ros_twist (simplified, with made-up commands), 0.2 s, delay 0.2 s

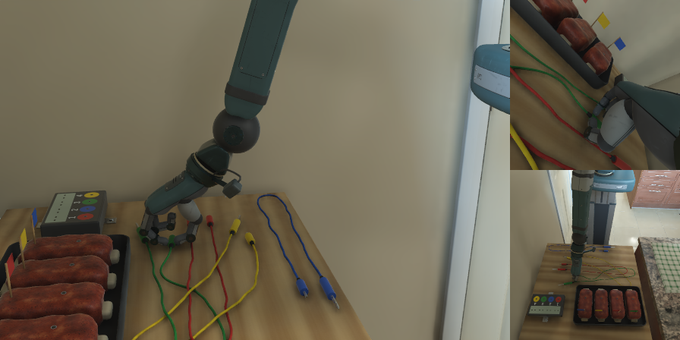R 630 -113 2, 0 -12 -99, 100 -5 1, 2, tips 18 34 106, 18 57 108, 7 44 66. Base. Camera 583 795 444, -10 -94 -32, -99 11 0

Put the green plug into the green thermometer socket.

twist: {linear: {x: 0.001, y: 0.000, z: -0.005}, angular: {x: 0.00, y: 0.00, z: 0.00}}
gripper: {position: 0.000}
thumb: {thumb_x: 0.000, thumb_y: 0.000, thumb_z: 0.000}
index: {index_x: 0.000, index_y: 0.000, index_z: 0.000}
middle: {middle_x: 0.000, middle_y: 0.003, middle_z: -0.005}
cmd_vel: {linear: {x: 0.000, y: 0.000}, angular: {z: 0.00}}
